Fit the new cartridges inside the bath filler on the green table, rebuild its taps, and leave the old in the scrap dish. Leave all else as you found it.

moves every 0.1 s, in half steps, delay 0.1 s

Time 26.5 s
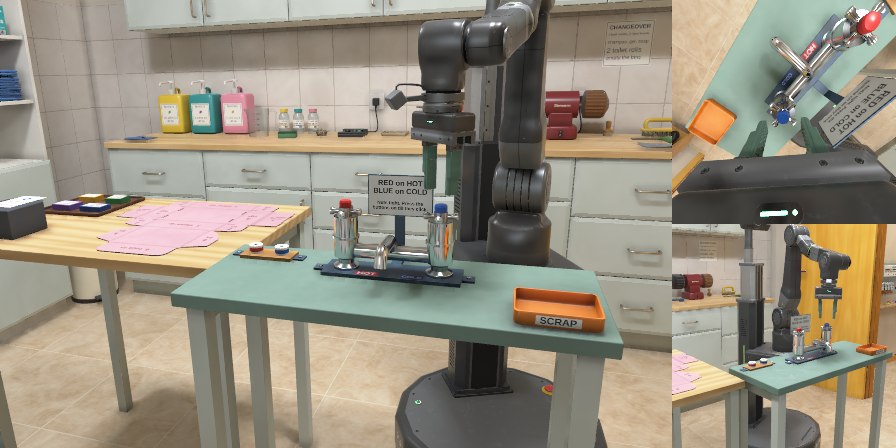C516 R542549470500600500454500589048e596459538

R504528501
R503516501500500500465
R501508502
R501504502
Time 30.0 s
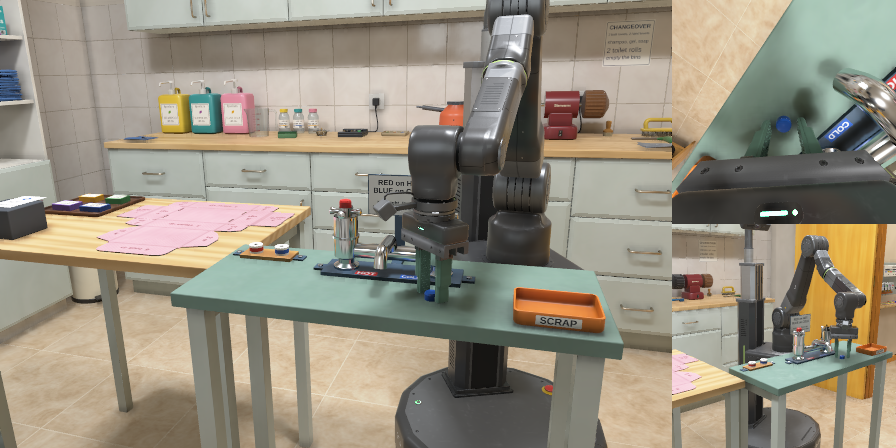C516 R535586448500600500454500589037e582472507

R501456502500500500518
R503426503
R505406509
R507394519
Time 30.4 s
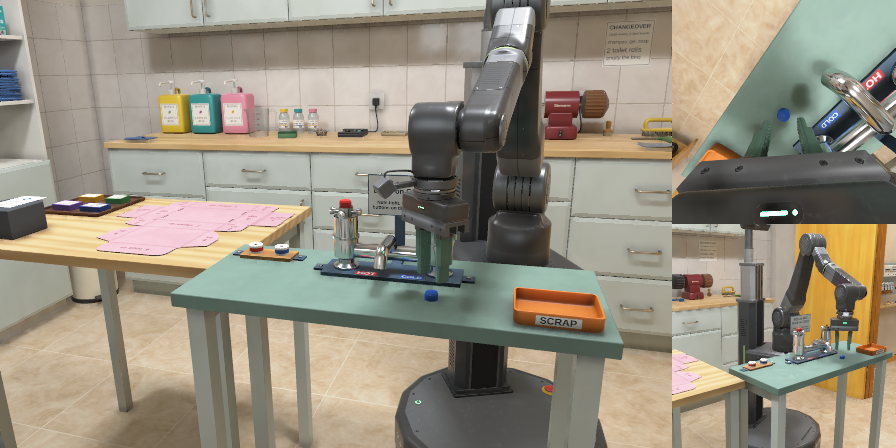C516 R535572449500600500454500589037e585468513

R509394533
R518404551
R523420566
R525456576
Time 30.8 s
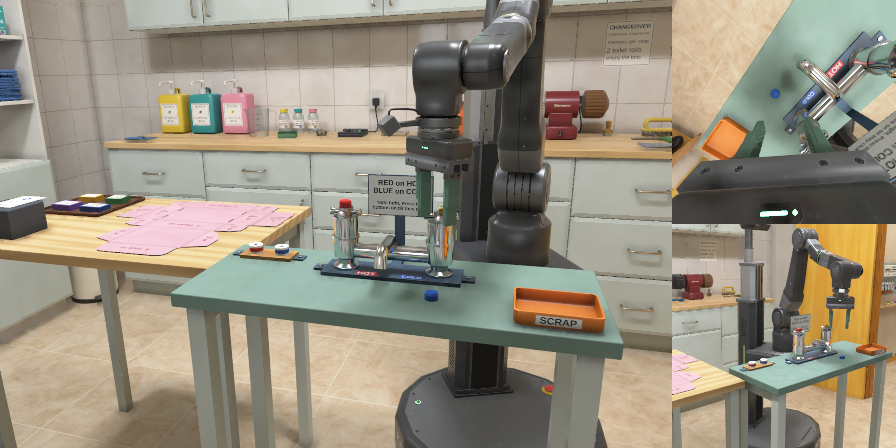C516 R538552459500600500454500589055e591462528

R524492574
R517526553
R510544528
R503542509
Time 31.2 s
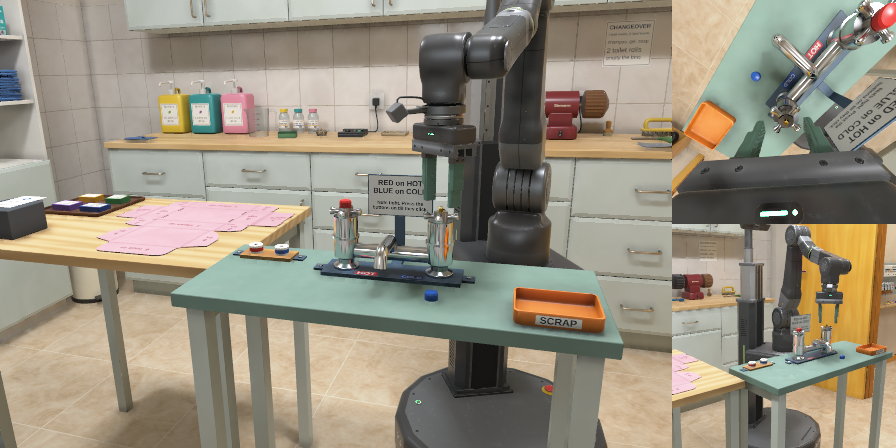C516 R542555470500600500454500589055e595459536

R501528502500500500465
R500514500
hold
R503500501
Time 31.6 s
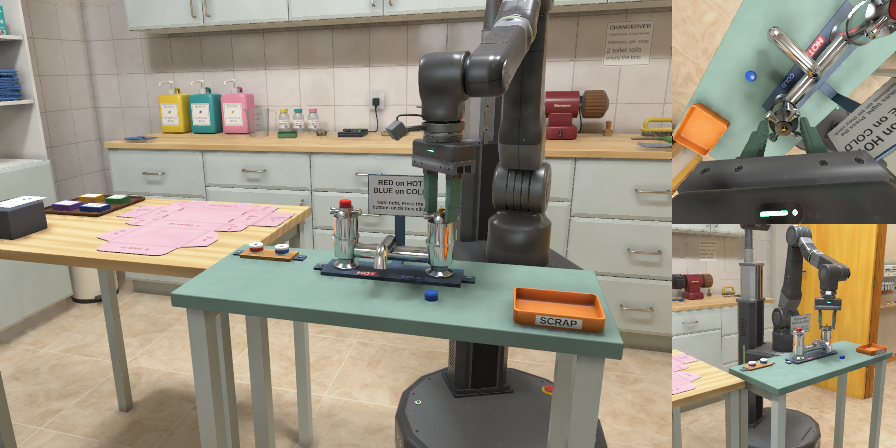C516 R542559470500600500454500589032e594460535

hold
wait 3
R503488501
R503476501
R503454501
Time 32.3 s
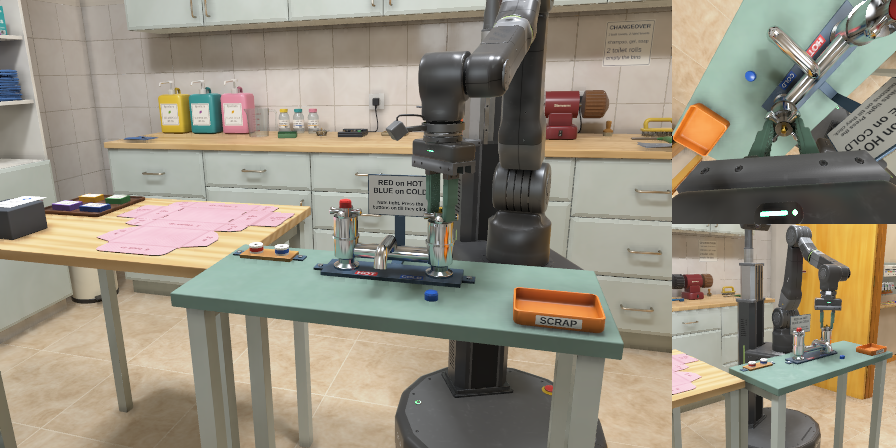C516 R542559470500600500454500589031e594460535

R502436499
R504428492
R507440483
R511484466
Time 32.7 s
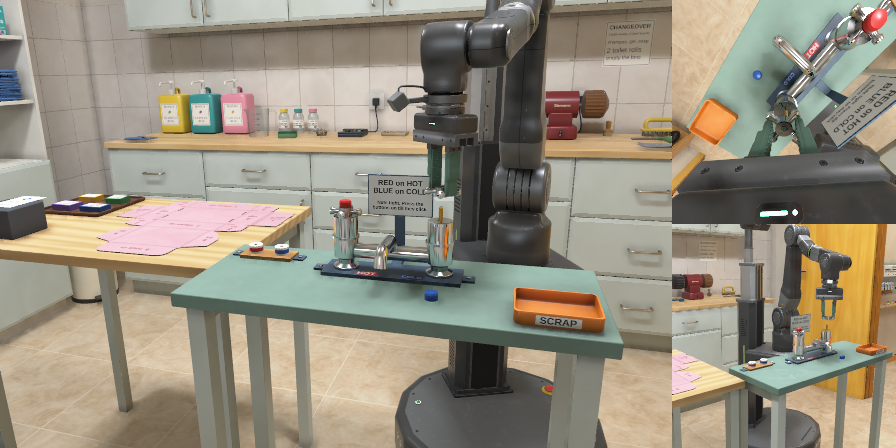C516 R543545468500600499454500589031e596459538

R514528450
R517562441
R517580441
R517590445
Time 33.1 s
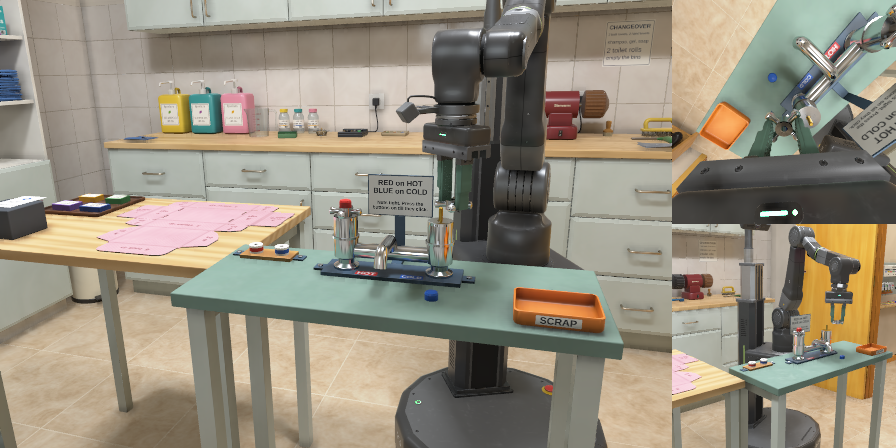C516 R546556456500600500454500589031e593462527

R515594452
R513590459
R509582467
R508570480
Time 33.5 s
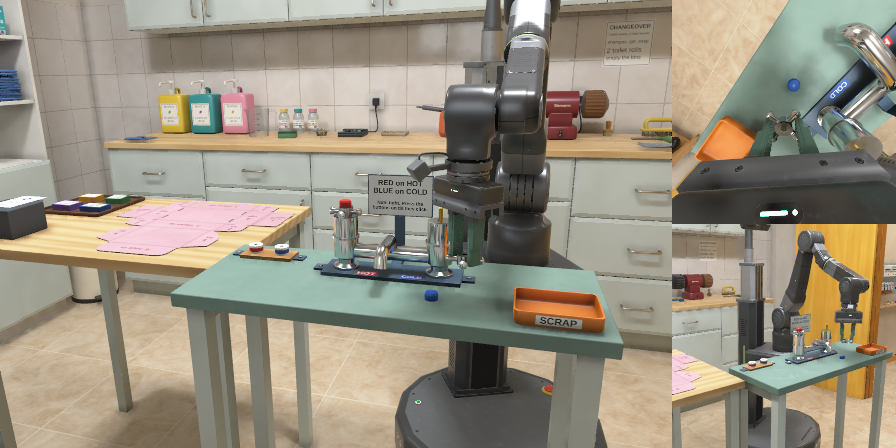C516 R548574448500600500454500589031e590466516

R504556492
R502538499
R501524502500500500524
R501512502
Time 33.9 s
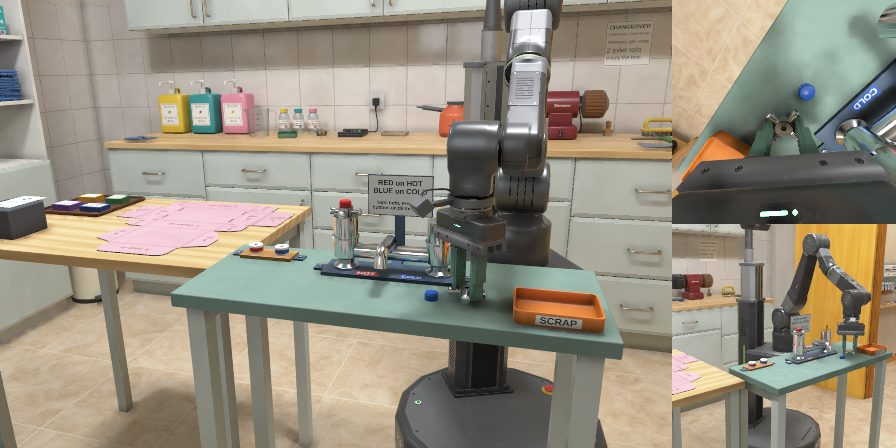C516 R548585446500600500454500589031e588470507

hold
hold
hold
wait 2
R503480501
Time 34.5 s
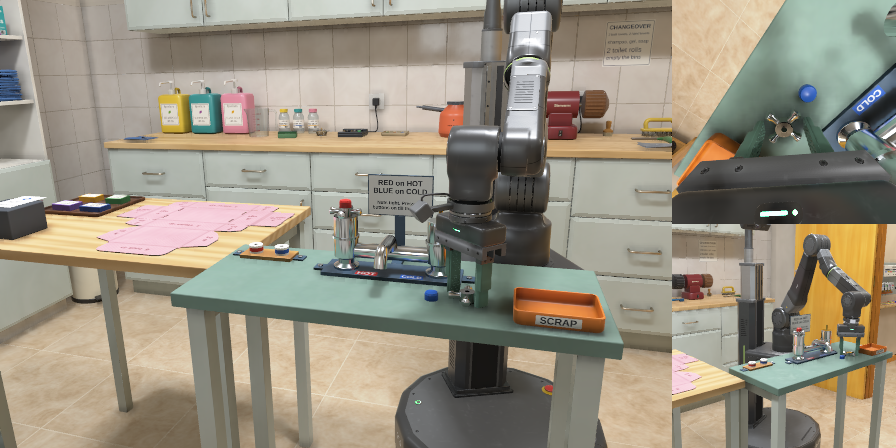C516 R548586446500600500454500589055e588470507

R503458503500500500505
R501432504
R500414506
R496402514
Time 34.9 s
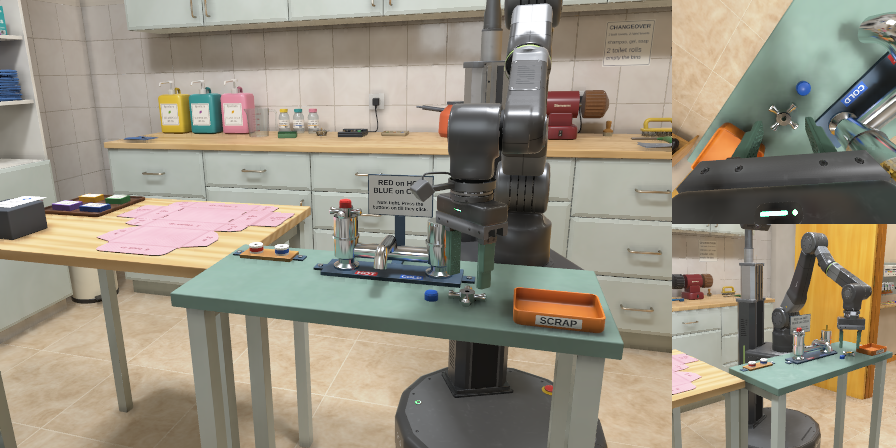C516 R548573446500600500454500589060e590467514

R495398527
R490404544
R485418560
R482446574
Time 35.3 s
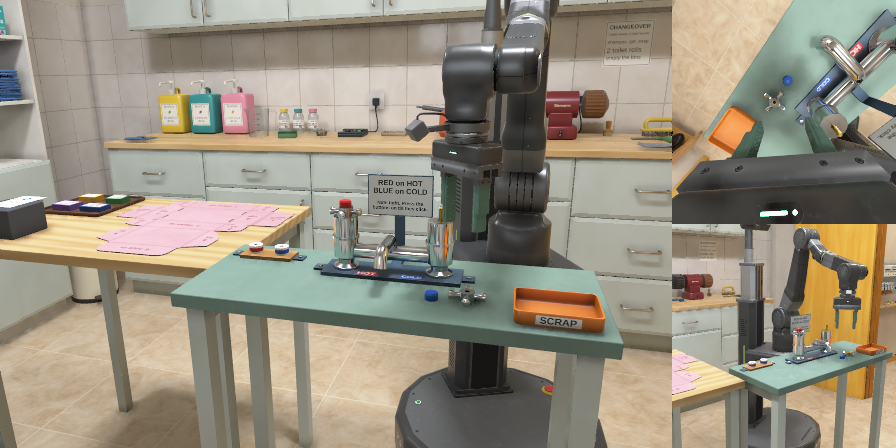C516 R546553455500600500454500589060e593462527

R480478581
R482518570
R488546551
R495558527
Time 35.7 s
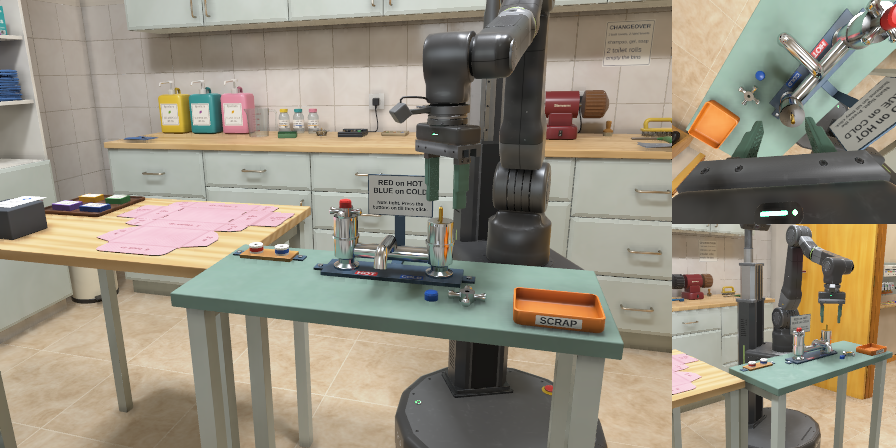C516 R542555469501600500454500589060e595459535

R498554511
R501540502
R503524501501500502473
R503510501
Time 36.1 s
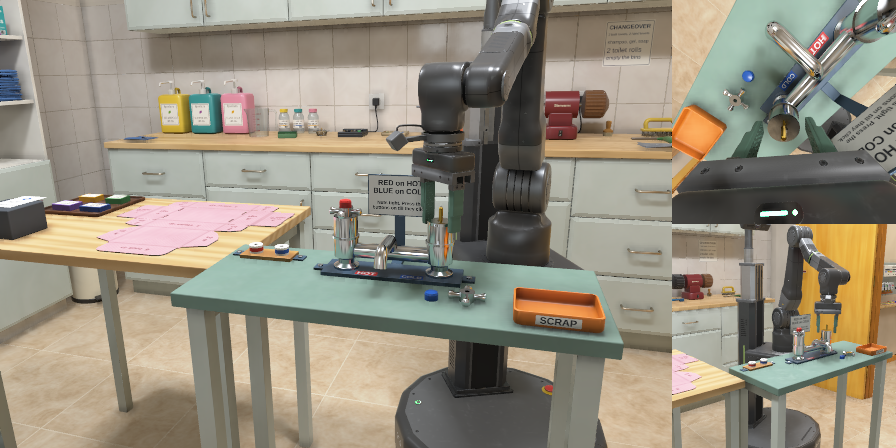C516 R542564470500600500454500589060e593460533

R501504502
R500500500
hold
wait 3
R503482501
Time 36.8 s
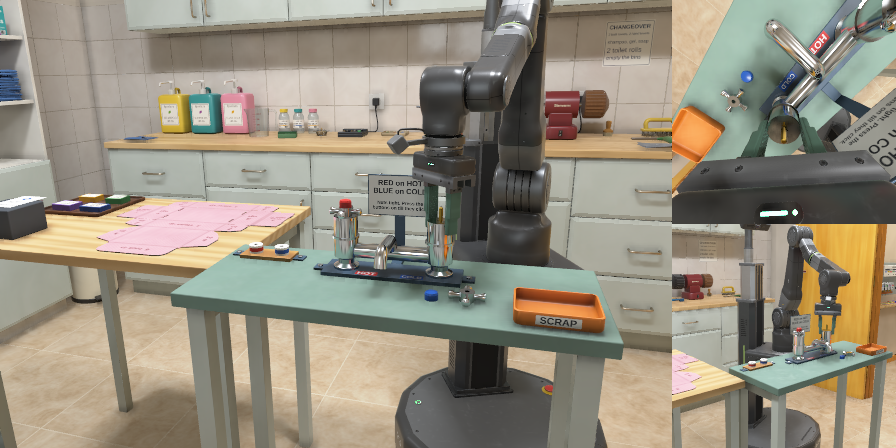C516 R542565470500600501454499589043e593460532

R503462501
R501434502
R501418502
R503416501
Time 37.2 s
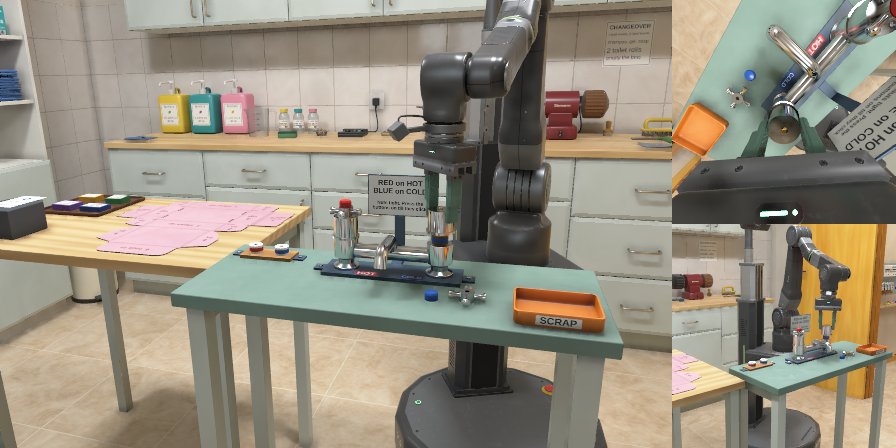C516 R542555470500600500454500589043e596459537

R510432503
R526470508
R542510511
R554548515
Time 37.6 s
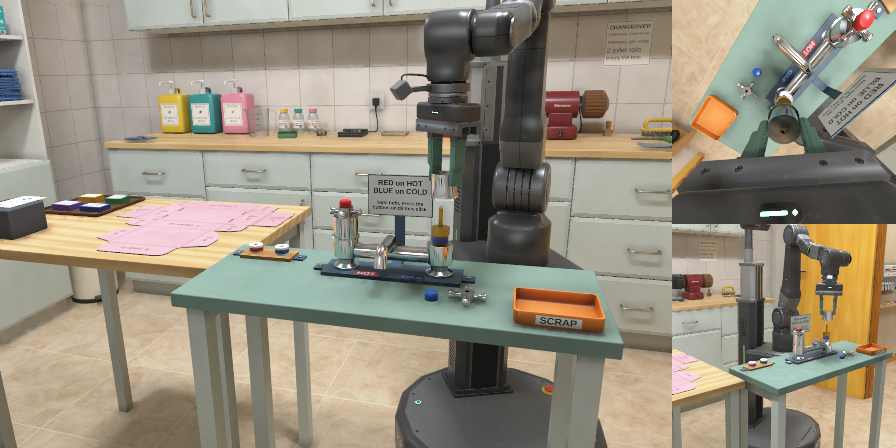C516 R546545471500600501454499589043e599458542

R558572515
R558586515
R554588515
R545586514
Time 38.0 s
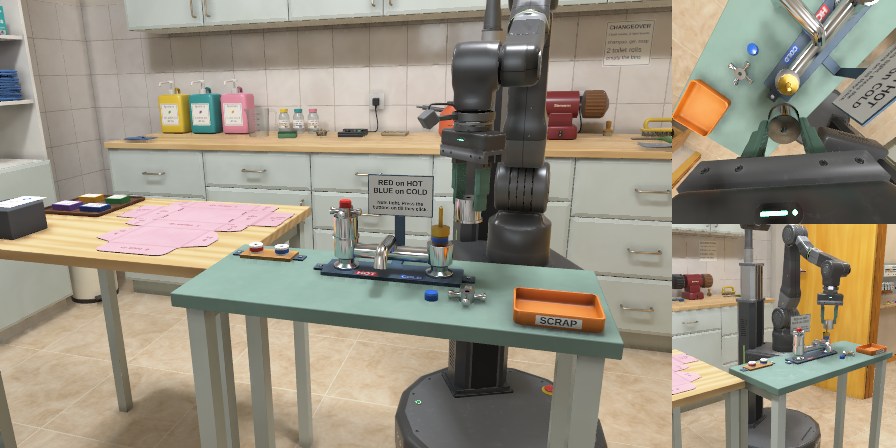C516 R557561474500600501454499589043e601458542

R538578510
R526566508
R515554505
R505538502
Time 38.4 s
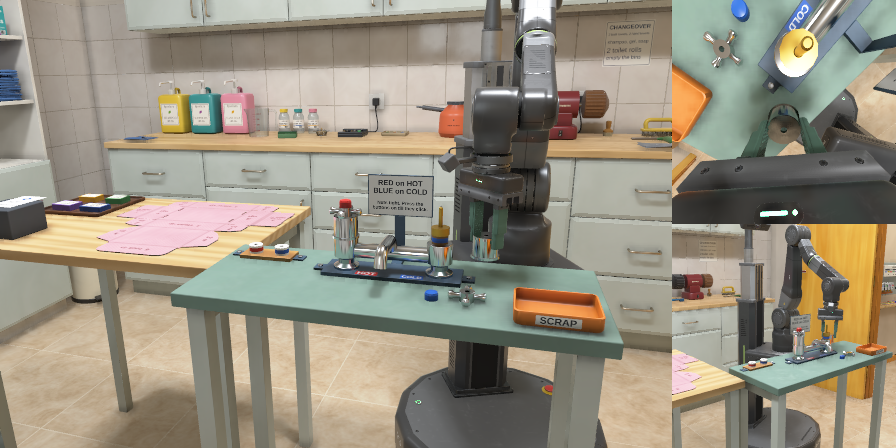C516 R564575476500600501454499589043e600458538

R503526501498500501517
R501512502
hold
hold
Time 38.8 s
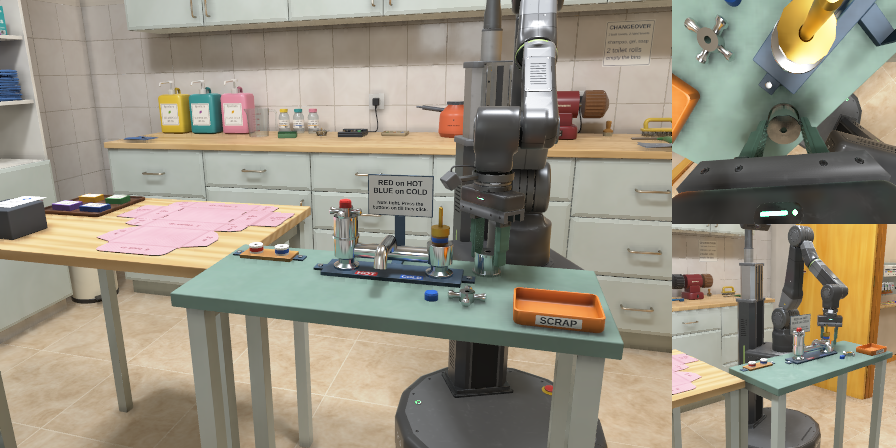C516 R565581476499600500454500589060e599459534

hold
hold
R500480500500536500500
R500458500500572500500
R489434498500586500500
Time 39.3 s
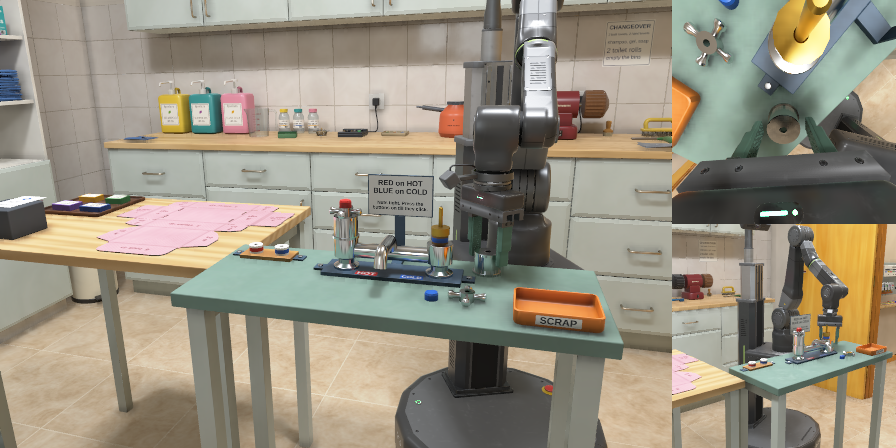C516 R565580476500600500463500593060e599459535

R475416494500588500486
R462406490500588500500
R454406489500586500500
R444412486500586500500
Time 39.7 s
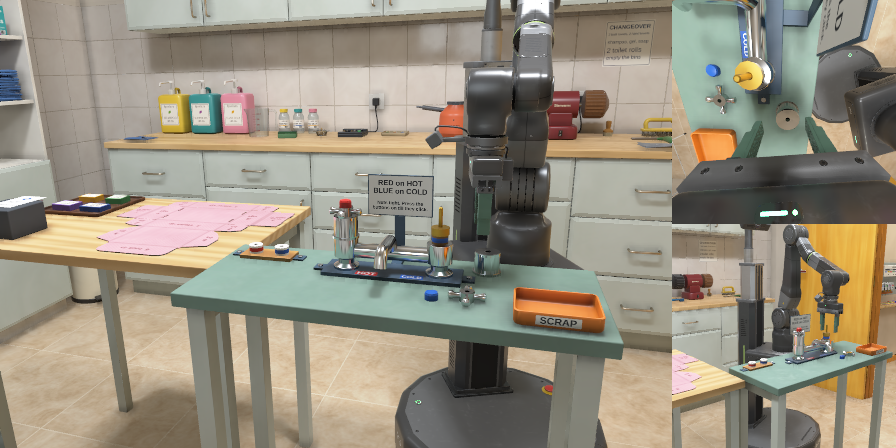C516 R558561475500600500533500594060e601458544

R439424483500588500500
R442454485500588500500
R449492486500586500500
R465534491500586500500
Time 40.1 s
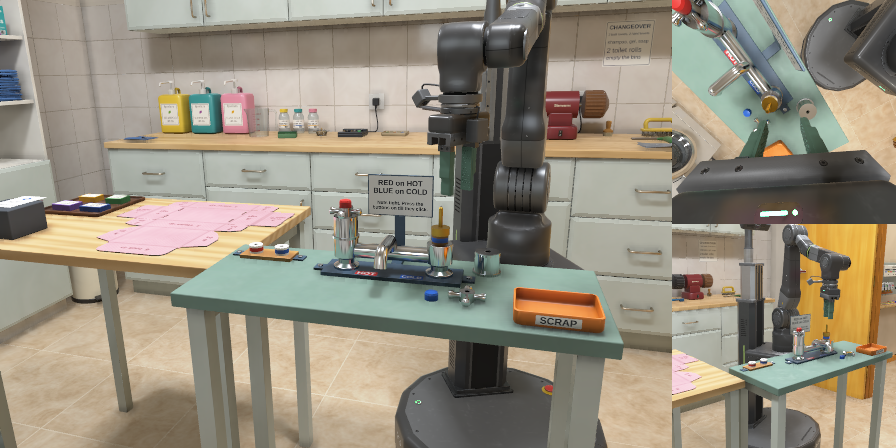C516 R546548471500600500583500555046e598458540

R481564494500588500500
R493570498501588502500
R500560500501582502500
R503542501500550500500
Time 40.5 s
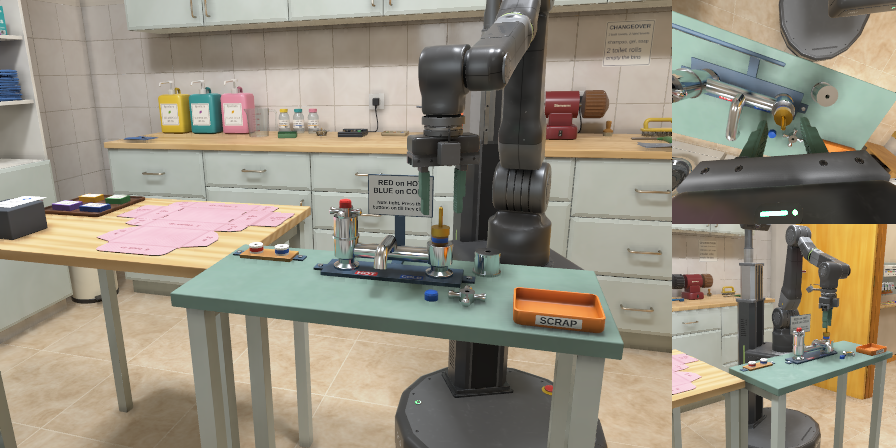C516 R542560470500600500600500494046e594460534

R503526501500518500473
R501512502
R501504502
hold
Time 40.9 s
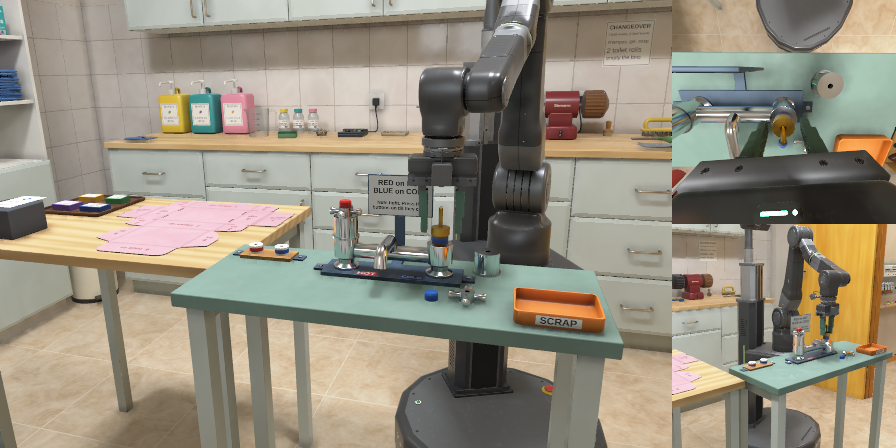C516 R542565470500600501598500479045e593460532

hold
hold
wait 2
R503498501500452500500
R503498501498402501500
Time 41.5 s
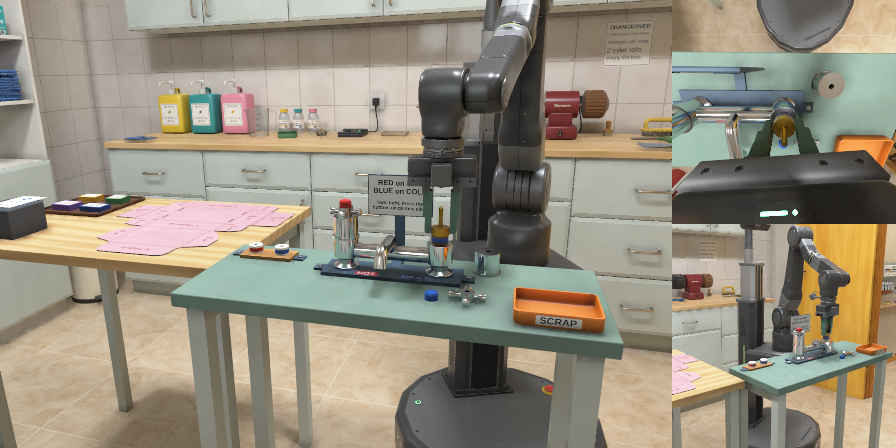C516 R542565470500600500599500483031e593460532

R503498501500380500500
R503498501500380500500
R503498501500380500500
R504498501500380500500
